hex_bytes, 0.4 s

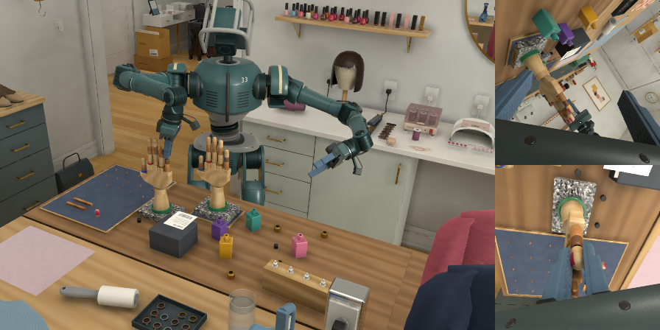R -250 702 1478, -17 99 2, -9 0 -100, 14. L 260 748 1482, -84 38 -40, 3 -70 -72, 100. Base. Camera 960, 1 45 89, 100 -3 0

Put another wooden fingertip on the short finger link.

80B80083F800800800FFF80080080080080080017D800800800
